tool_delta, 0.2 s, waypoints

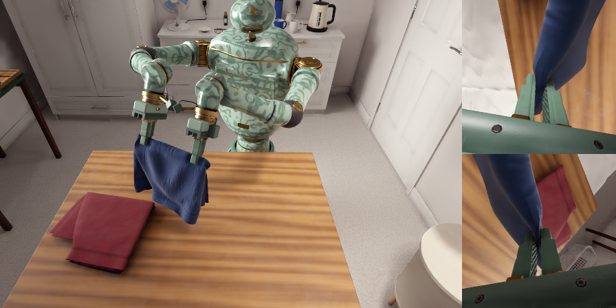R -266 566 739, -22 87 -44, -37 -50 -78, 8. L -101 572 658, -23 87 -43, 37 49 79, 10. Base. Camera 866, 0 64 77, 100 0 0

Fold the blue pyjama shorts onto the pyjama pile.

R500503502499501498497 L501498500501499498495 B500500500
